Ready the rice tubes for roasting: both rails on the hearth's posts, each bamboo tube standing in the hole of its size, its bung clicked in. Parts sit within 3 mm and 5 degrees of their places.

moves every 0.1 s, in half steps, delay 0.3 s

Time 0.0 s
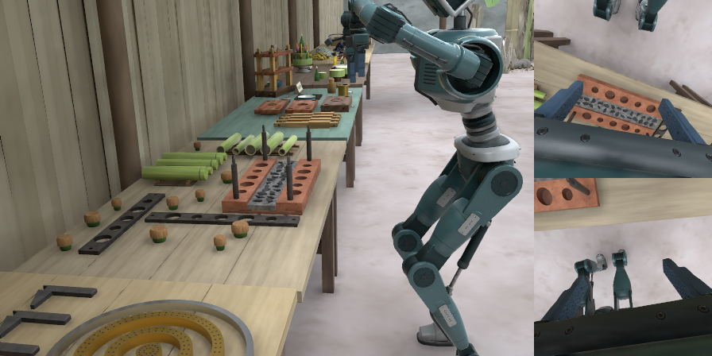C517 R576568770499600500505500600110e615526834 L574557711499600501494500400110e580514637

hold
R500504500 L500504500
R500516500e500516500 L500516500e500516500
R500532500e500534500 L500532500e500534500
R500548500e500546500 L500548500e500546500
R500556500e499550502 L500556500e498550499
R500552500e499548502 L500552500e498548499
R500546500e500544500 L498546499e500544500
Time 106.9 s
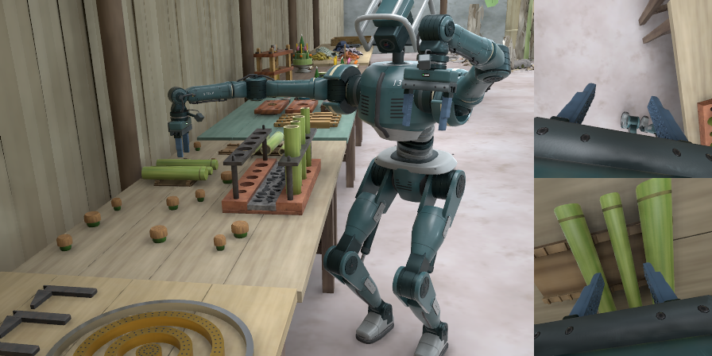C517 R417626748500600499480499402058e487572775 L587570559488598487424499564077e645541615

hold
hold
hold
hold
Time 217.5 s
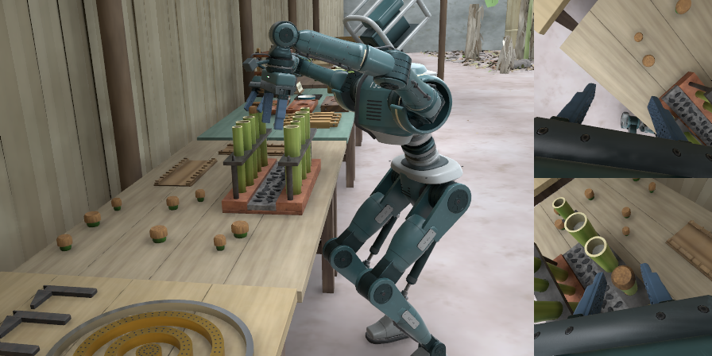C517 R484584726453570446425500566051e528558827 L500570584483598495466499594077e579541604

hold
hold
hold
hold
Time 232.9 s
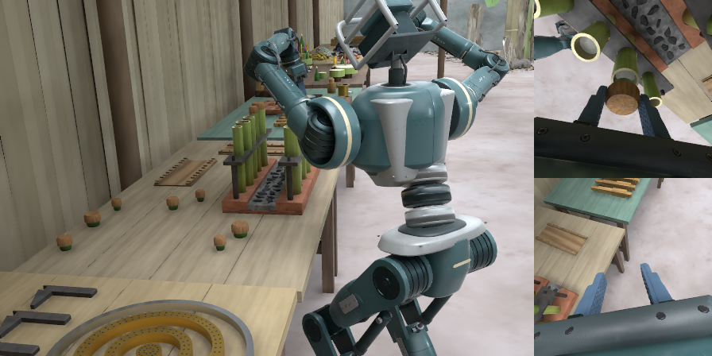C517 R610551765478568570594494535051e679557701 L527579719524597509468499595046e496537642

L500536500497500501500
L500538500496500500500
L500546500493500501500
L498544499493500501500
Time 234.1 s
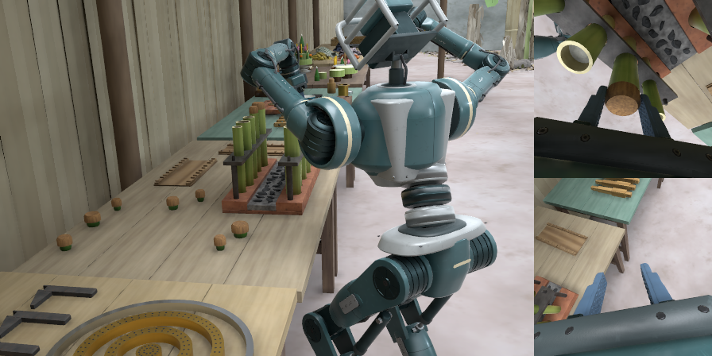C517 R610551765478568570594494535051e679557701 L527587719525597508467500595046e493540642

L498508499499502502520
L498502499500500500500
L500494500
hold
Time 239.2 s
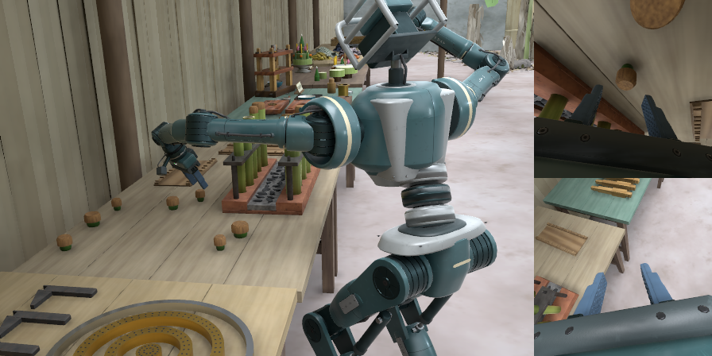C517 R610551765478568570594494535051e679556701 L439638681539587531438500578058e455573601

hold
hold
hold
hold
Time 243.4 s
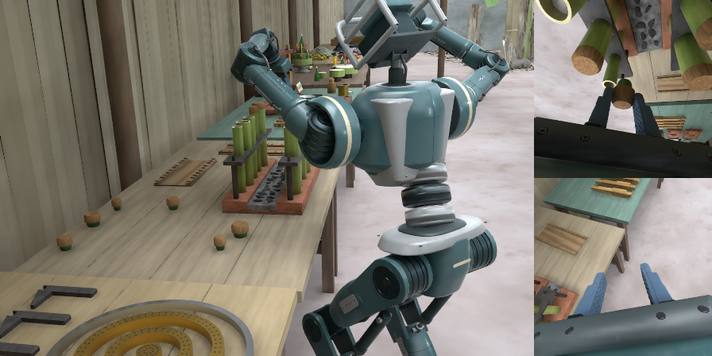C517 R610551765478568570594494535051e679556701 L517573731533587537425500567030e487537635

L531514519
hold
hold
L498498499
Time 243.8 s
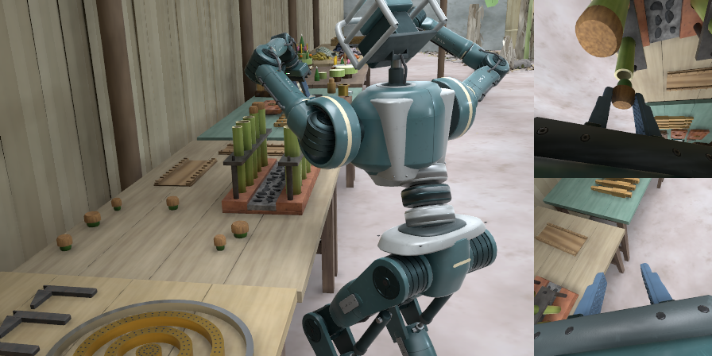C517 R610551766478568570594494535051e679556701 L530578738532587538425499566030e496539643

hold
L500506500498500499500
L500520500
L500532500496500498500
L499536497
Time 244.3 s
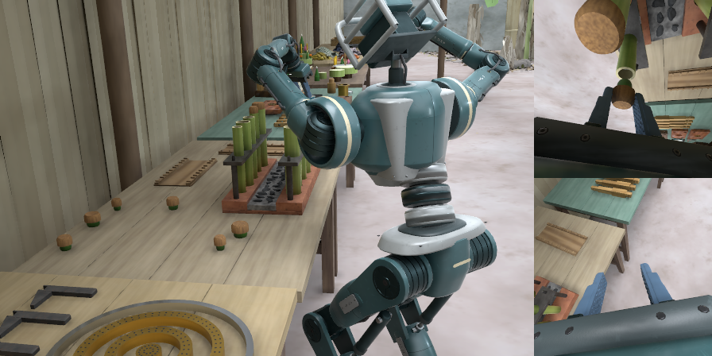C517 R610551765478568570594494535051e679556701 L531578738532587538425499566030e497539644

L499536497
L501538498499500502500
L501538498497500501500
L501548498493500501500
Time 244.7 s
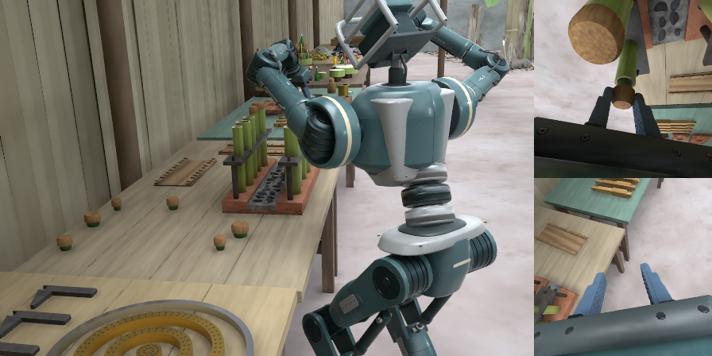C517 R610551766478568570594494535051e679556701 L531583738533587536425501566030e496542645

L501554498490500502500
L500554500
L500542500
L500528500492502503500
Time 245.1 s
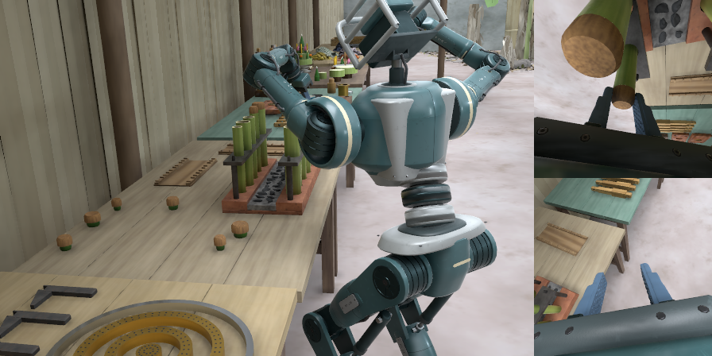C517 R611551765478567571594494535051e679556701 L531586738534586538425500566030e494543644

L500522500494502504500
L500520500
L500520500496500503500
hold
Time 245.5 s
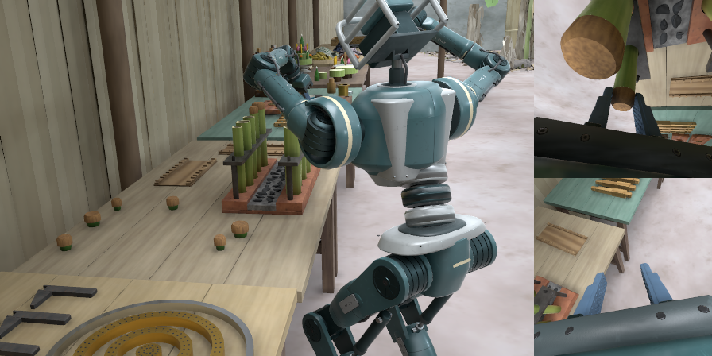C517 R611551765478567571594494535051e679557701 L531587738534586537425501566030e495543645

hold
hold
L500510500497500501520
L500502500498500499500
L502492501
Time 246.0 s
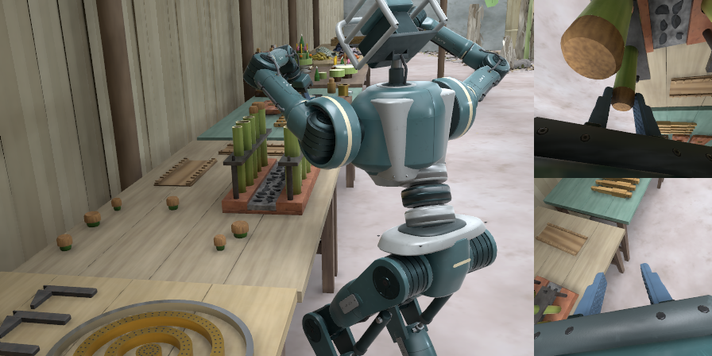C517 R610551765478567571594494535051e679556701 L531587738534587537425501566030e495543645

hold
hold
hold
L490484493502500501516
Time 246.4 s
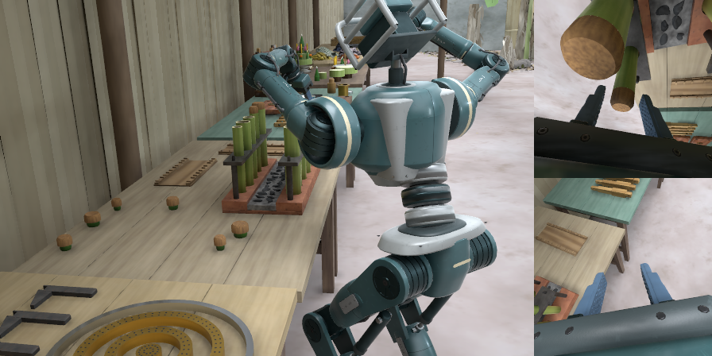C517 R610551766478568570594494535051e679556701 L531587738534587536425502566050e495543645

L479464484
L460446472500498500500
L443444462497496501500
L421452456496496503500
L405466453496498503500
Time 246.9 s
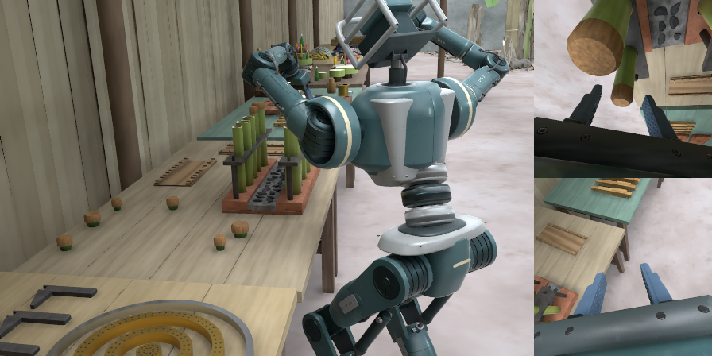C517 R610551766478568570594494535051e679556701 L529583736533587537425501566064e493541643

L395484455496498505500
L392498456496496505500
L392510458493496506500
L392518458493496506500
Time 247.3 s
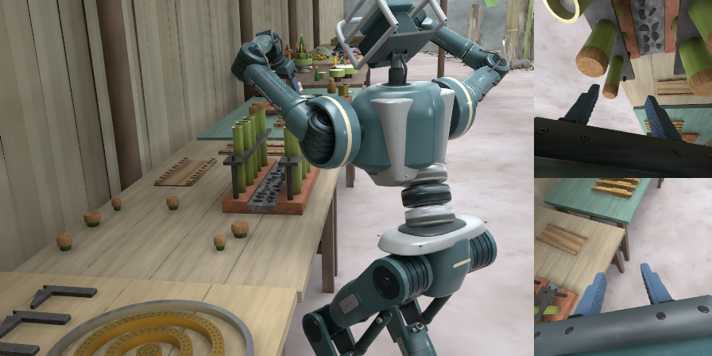C517 R610551765478568570594494535051e679556701 L514573728531588536423501564066e486537634

L395526460493496506500
L396532458495496506500e469512468
L399538457495496506500e471512469
L401542458496496505500
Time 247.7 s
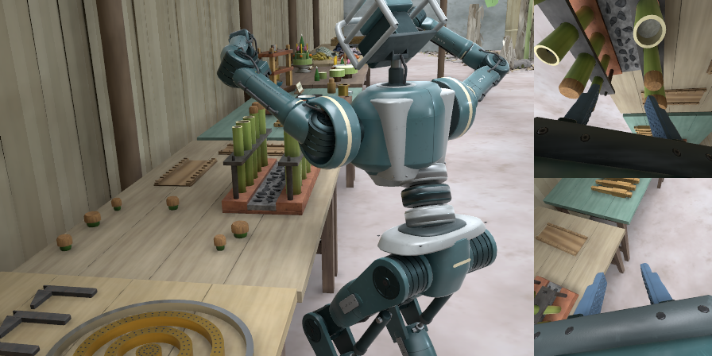C517 R610551765478568570594494535051e679556701 L491575719527590533422501562066e477538626

L401548456494496504500
L402550454493496506500
L407552454493496506500
L412558452493496506500
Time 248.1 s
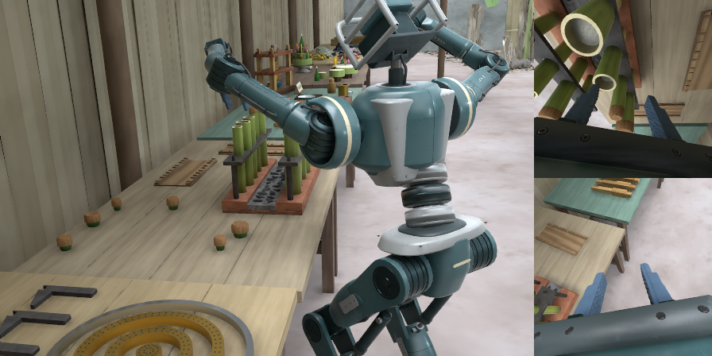C517 R610551765478568570594494535051e679556701 L470582709523592531420500560066e471541619

L416562449495496506500
L418564448495496506500
L422568446494496504500
L427572444494496504500
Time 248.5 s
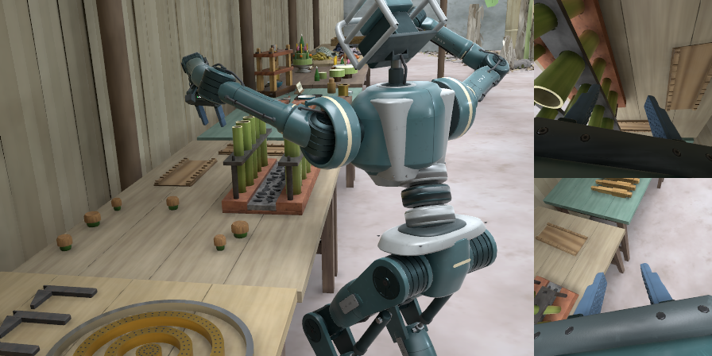C517 R610551765478568570594494535051e679556701 L451593699519594527418500558066e465547614

L434576443496496505500
L441578441496498505500
L447582440496498503500
L454584438499496502500
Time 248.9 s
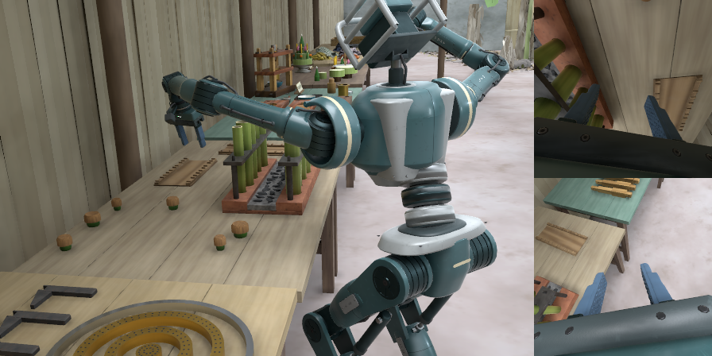C517 R610551766478568570594494535051e679556701 L434607688515596523417500555066e460554608

L462580440
L470572446500498500500e490526464
L482556458e493516477
L489542471500498500500
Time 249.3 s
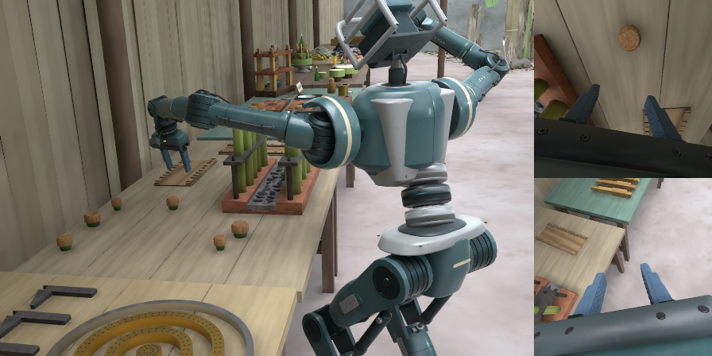C517 R610551766478568570594494535051e679556701 L423624675513597522416499554066e457562600

L494522484
hold
hold
hold
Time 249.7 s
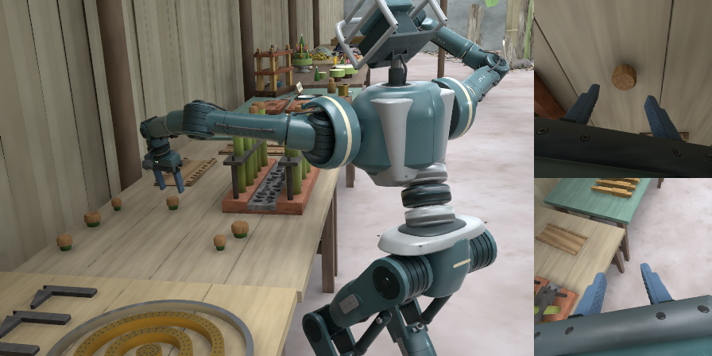C517 R610551766478568570594494535051e679556701 L419636666513597522415499553066e455566594

hold
hold
L499498502
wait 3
L502516501
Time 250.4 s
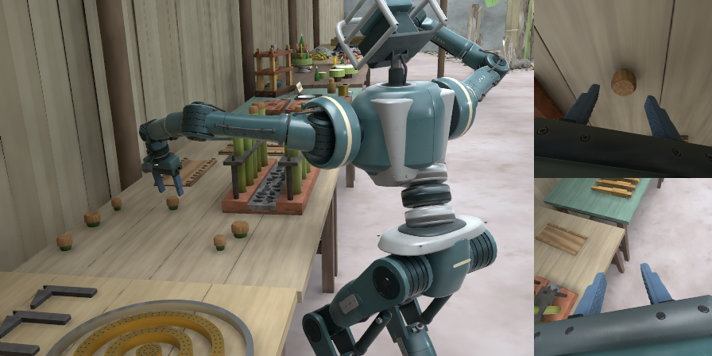C517 R610551765478568570594494535051e679556701 L419637665513597522415499553066e455566594

L503532499498500499500
L503542499
L500540500
L500526500
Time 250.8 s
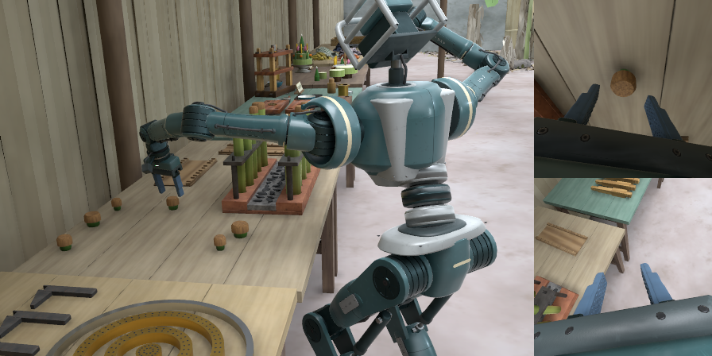C517 R610551765478568570594494535051e679556701 L419639665513597522415499553066e455567594

hold
hold
hold
hold
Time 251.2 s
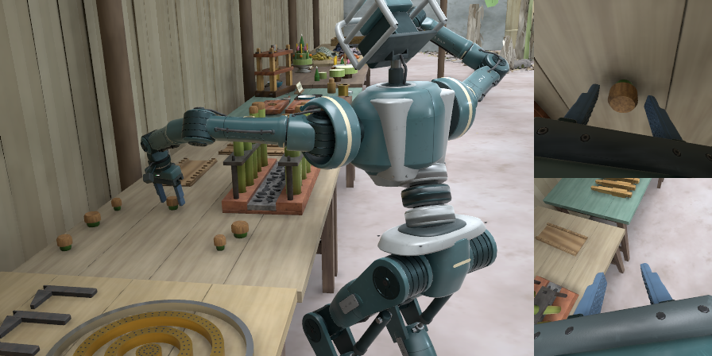C517 R610551766478568570594494535051e679556701 L419646665513597521415500553066e455570596

L500500500500500500460
L500500500500500500460
L500500500500500500460
L500500500500500500460
L500500500500500500460
L500500500500500500460
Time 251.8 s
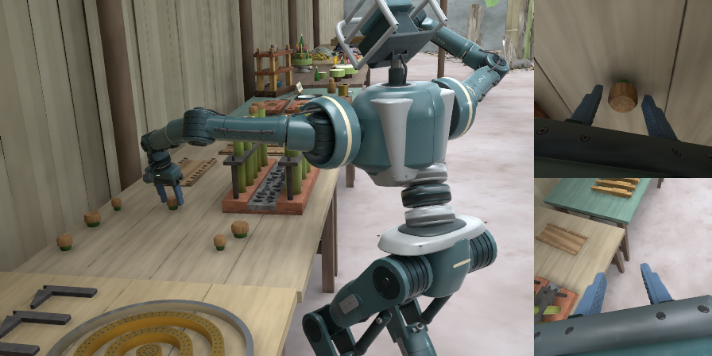C517 R610551765478568570594494535051e679556701 L419646665513597521415500553053e455570596

hold
hold
L500490500
L502472501
L507446503500502500500
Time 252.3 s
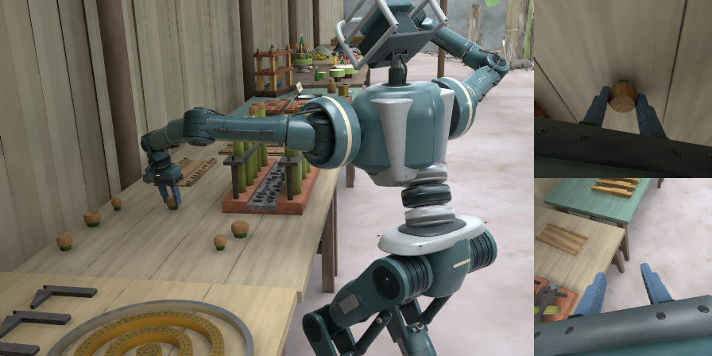C517 R610551765478568570594494535051e679556701 L419646665513597521415500553038e455570596

L517426510500506500500
L529410518500508500500
L540404523500508500500
L547402527500508500500
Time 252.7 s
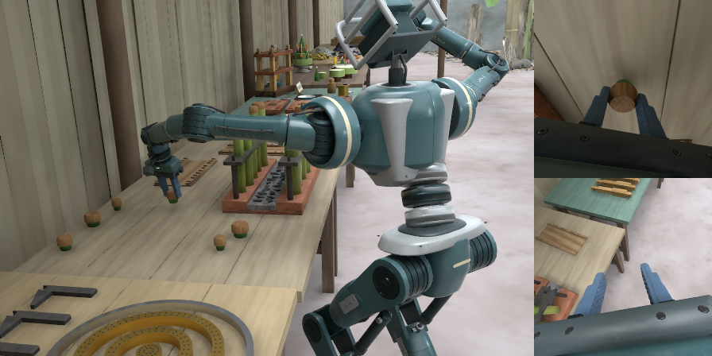C517 R610551766478568570594494535051e679556701 L419640666513597521415500553038e455568595

L552406526498510499500
L556408526498510499500e513454510
L560412528501510498500
L566414529501510498500
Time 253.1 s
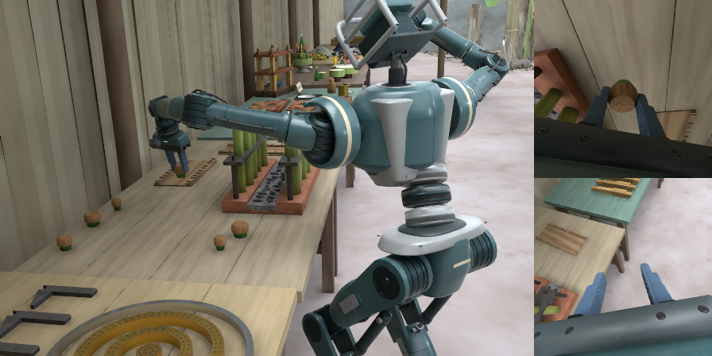C517 R610551765478568570594494535051e679556701 L428618671514597521419499558038e456559593

L571420527500512500500
L578424528500512500500
L579428528500512500500
L584434528500510500500
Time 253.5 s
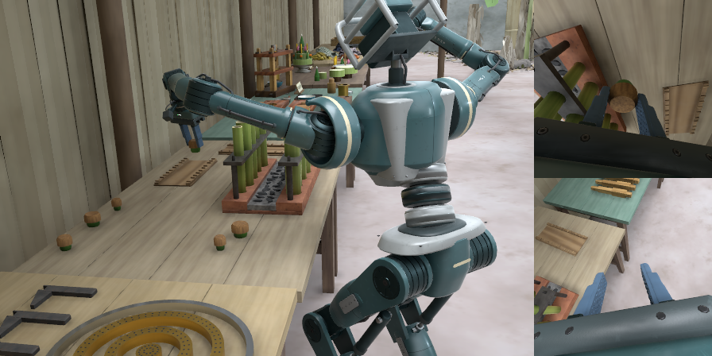C517 R610551765478568570594494535051e679556701 L441600677516597519423500564038e459551595

L590440529500510500500
L593448528501512498500e524464524
L597454528501512498500
L600462527500510500500
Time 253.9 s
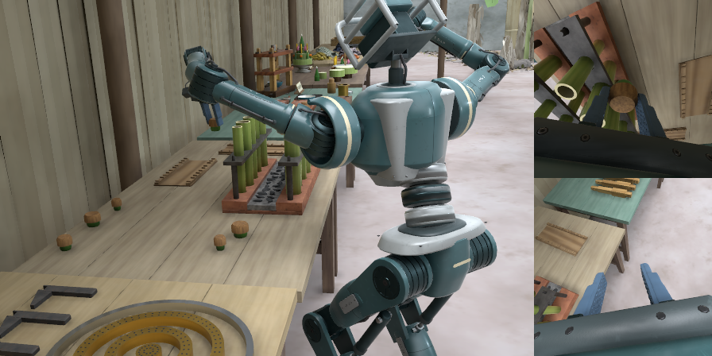C517 R610551766478568570594494535051e679556701 L458585683517597518428499570038e462543599

L604470527500510500500
L607478526499512497500
L607486526501510498500
L607494526500510500500
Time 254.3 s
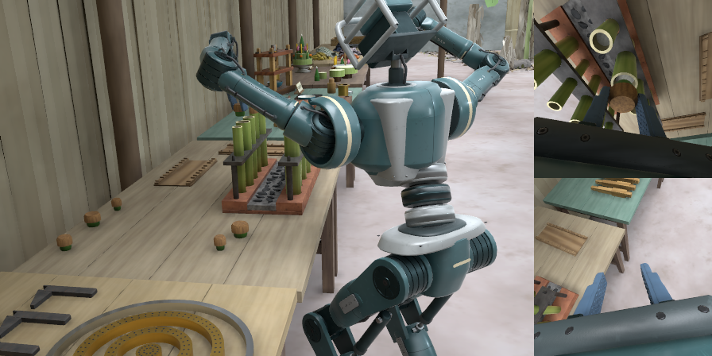C517 R610551765478568570594494535051e679556701 L478576689518597517434499575038e467536604

L607502526500510500500
L605510525500510500500
L597516524501508498500
L583518521501506498500e532490535
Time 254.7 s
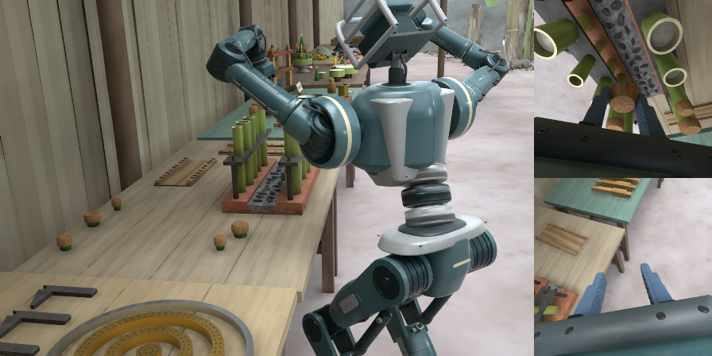C517 R610551765478568570594494535051e679556701 L501574694520597515440500580038e473532612

L560516517
L537510511500502500500
L516504503
hold
